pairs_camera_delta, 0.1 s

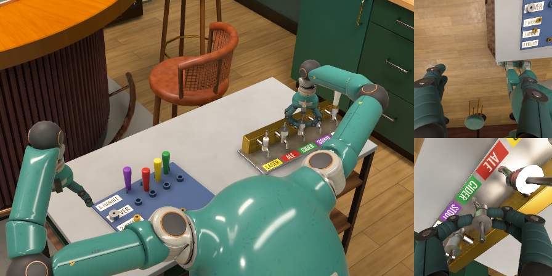R 340 -45 2090, -4 78 62, -99 -13 10, 23, tips 0 -24 130, 12 14 130, -12 20 131. L -359 181 1408, -3 78 62, 87 -29 40, 126, tips 0 75 145, 12 -74 147, -12 -74 147. Base. Camera 1335, 4 -78 -62

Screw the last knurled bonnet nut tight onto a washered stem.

R: position x=+1 y=-2 z=+4 rotation rx=+0.1 ry=+0.3 rz=+0.3 grip=+6 thumb thumb_x=+0 thumb_y=-4 thumb_z=+0 index index_x=+0 index_y=+3 index_z=+0 middle middle_x=+0 middle_y=+3 middle_z=+0 | L: position x=+0 y=-1 z=+1 rotation rx=-0.1 ry=+0.0 rz=+0.0 | base forward=+0 left=+0 turn_left=+0.0
